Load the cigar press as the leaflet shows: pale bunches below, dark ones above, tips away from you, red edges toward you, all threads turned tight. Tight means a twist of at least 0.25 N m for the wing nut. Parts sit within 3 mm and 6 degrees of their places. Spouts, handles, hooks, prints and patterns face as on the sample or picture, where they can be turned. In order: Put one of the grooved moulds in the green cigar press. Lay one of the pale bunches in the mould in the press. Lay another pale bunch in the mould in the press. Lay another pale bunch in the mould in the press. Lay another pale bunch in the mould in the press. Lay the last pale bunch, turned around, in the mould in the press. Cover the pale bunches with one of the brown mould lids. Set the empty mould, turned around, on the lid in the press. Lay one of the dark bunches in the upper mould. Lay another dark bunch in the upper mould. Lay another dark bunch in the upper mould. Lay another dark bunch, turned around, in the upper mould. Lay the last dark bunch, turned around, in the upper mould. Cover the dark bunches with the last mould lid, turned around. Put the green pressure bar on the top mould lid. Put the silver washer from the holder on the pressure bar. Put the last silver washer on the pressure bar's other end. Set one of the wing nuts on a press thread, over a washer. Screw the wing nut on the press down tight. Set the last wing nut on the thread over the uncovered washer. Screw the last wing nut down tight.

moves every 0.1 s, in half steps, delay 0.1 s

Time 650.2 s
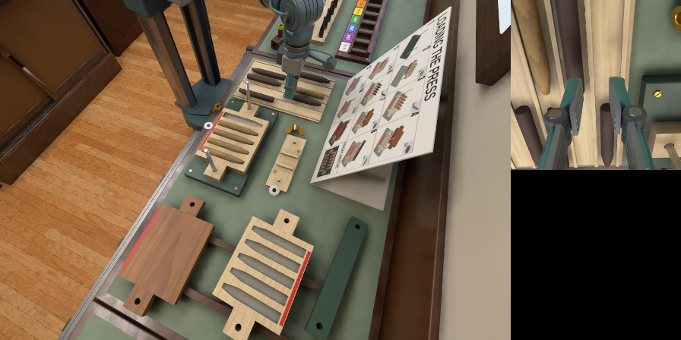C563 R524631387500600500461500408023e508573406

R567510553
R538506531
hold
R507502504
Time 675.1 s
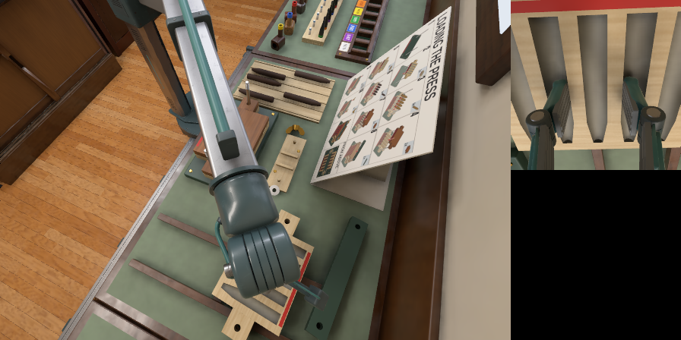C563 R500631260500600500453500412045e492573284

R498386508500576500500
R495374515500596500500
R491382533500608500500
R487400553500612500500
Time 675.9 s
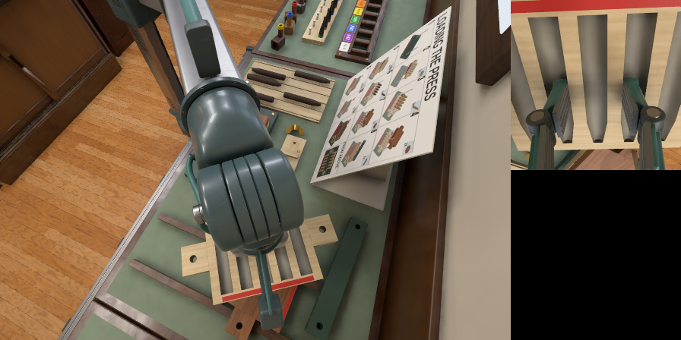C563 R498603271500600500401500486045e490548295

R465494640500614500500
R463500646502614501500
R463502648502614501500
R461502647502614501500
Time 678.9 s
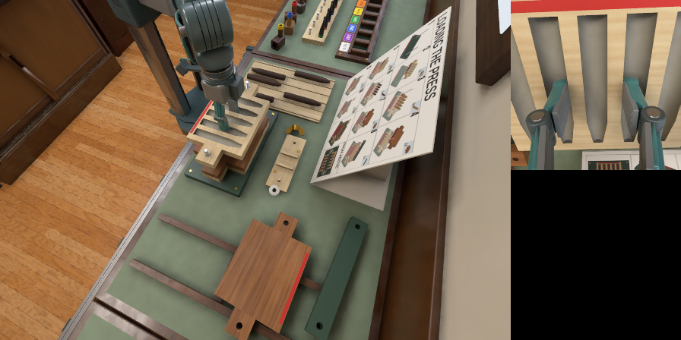C563 R479617348501600500539500592045e470561372

R500544500
R499528502
hold
R500506500500500500510
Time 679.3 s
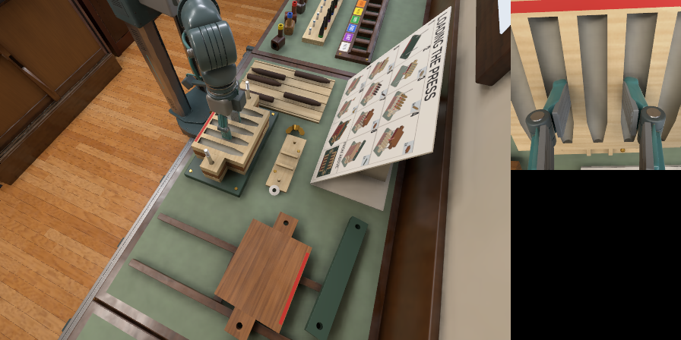C563 R479625348501600500539500592045e470568372

R500502500500500500508
hold
hold
R500498500
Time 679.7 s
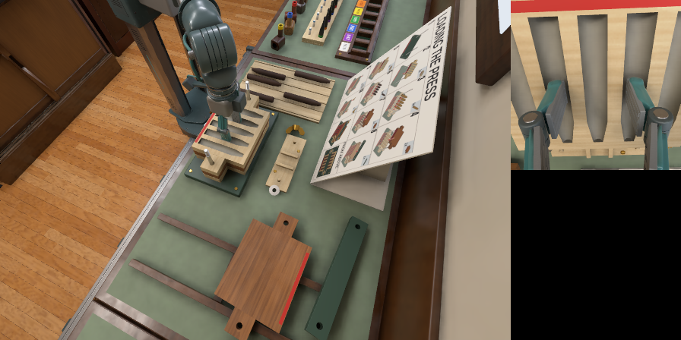C563 R479626348501600500539500592053e470569372

R500488500
R500474500
R499442502
R501414509
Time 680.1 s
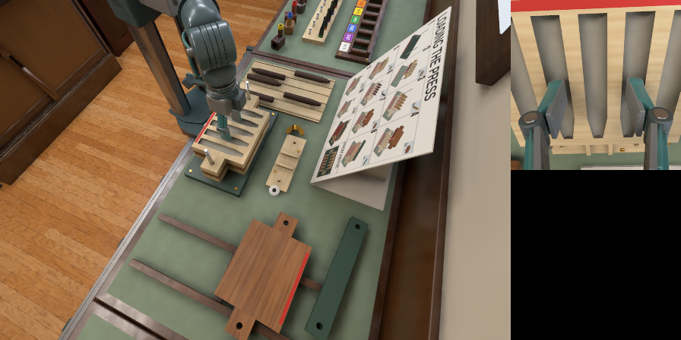C563 R479624348501600500539500592053e470567372

R507396523
R515394545500502500470
R525414571
R536440598
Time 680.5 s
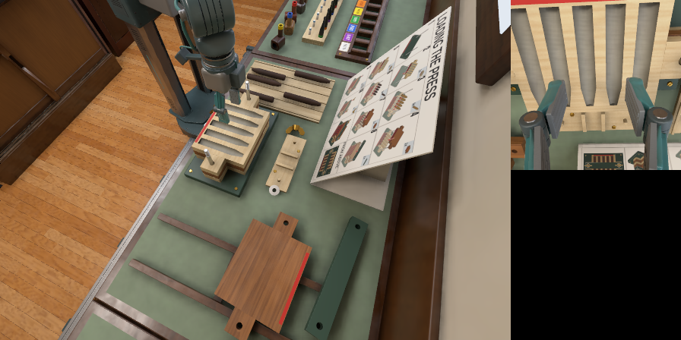C563 R481609352501600500539500592050e471555374

R545466622
R550484638
R555492650
R555498654
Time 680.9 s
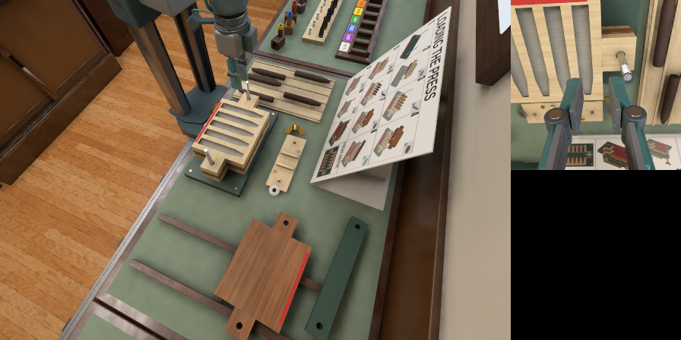C563 R488603370500600499539500592023e476549390

R555504654
R553510648
R549526636
R542544617
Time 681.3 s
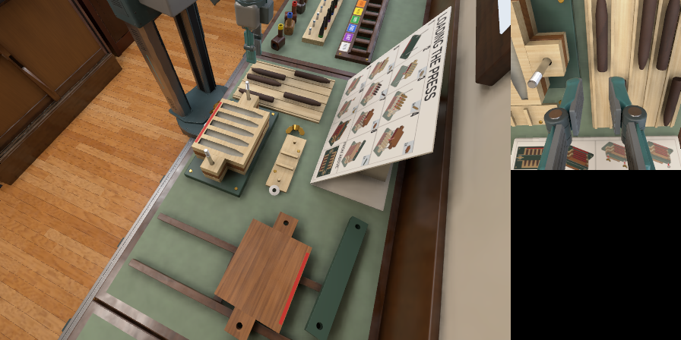C563 R496603394500600499539501592023e482550412

R534570591
R525596567
R516616541
R509628524502502501500
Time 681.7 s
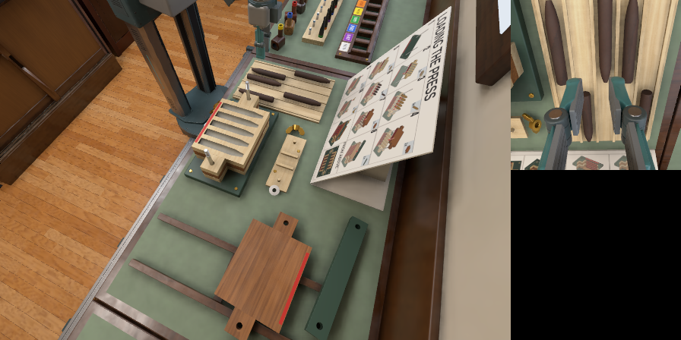C563 R502614408500600499539500592023e485557427

R505612512
R501588504
R499554502
hold
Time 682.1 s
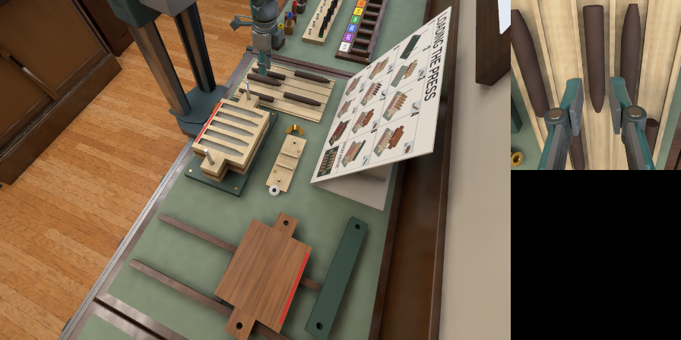C563 R503631410500600500540500592023e487572429

hold
hold
hold
R500506500
R500514500
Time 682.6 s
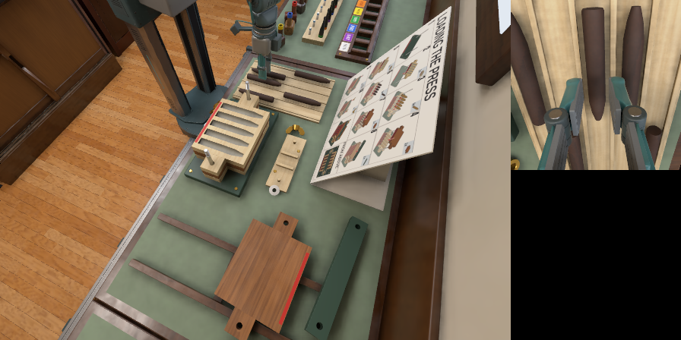C563 R503634410500600500540500592023e486574429

R500526500500498500500
R499534502
R499534502
R500528500
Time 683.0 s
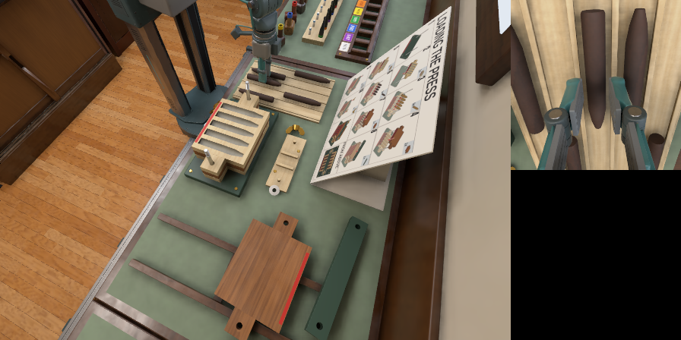C563 R503637410500600500540500592023e486577429

R500518500
R500510500500500500493
hold
hold
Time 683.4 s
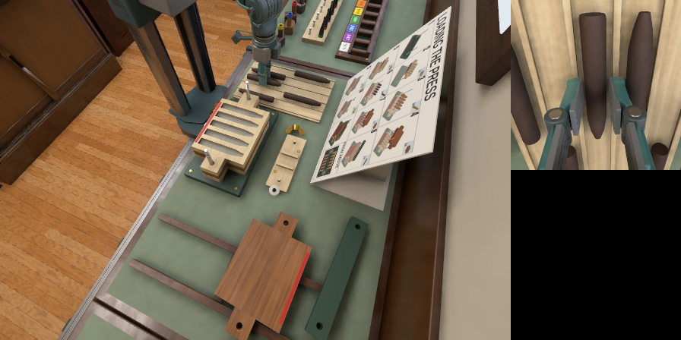C563 R503640410500600500539500592022e486580429

R500500500
R500498500
R500490500
R500474500
R500442500
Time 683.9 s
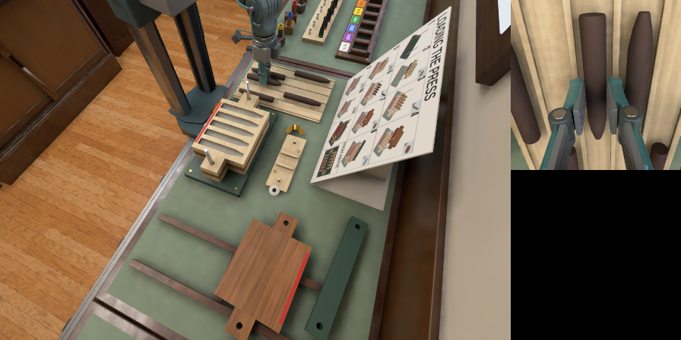C563 R503640410500600500539500592018e486580429

R500410500
R499380497
R495364490
R489366475
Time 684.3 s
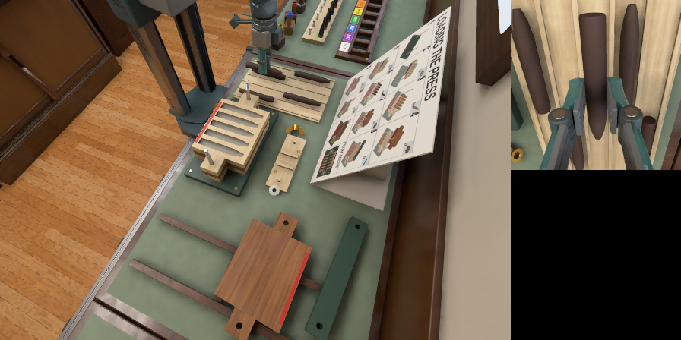C563 R503626410500600500539500592018e486570429

R483378457
R474406431
R466430405
R457458381
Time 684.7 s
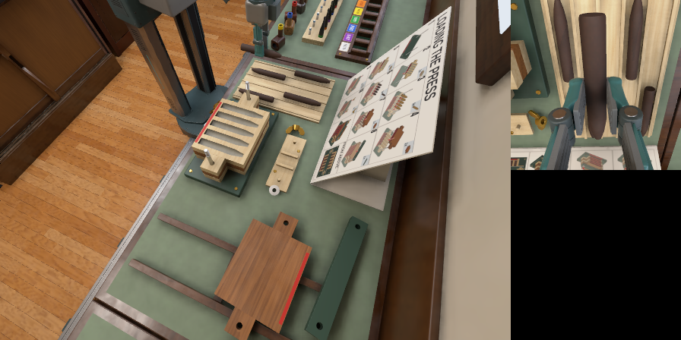C563 R500608403500600500539500592018e485555424

R450476362
R445490350
R441496344
R440498342498498499500
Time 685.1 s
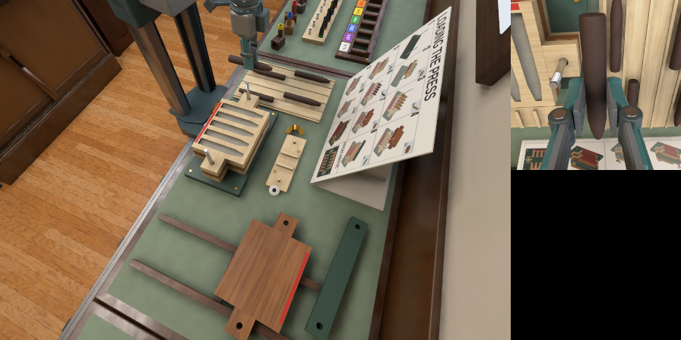C563 R492604382500600501539499592018e480550406

R440500342
R442502342
R443506345
R446514356
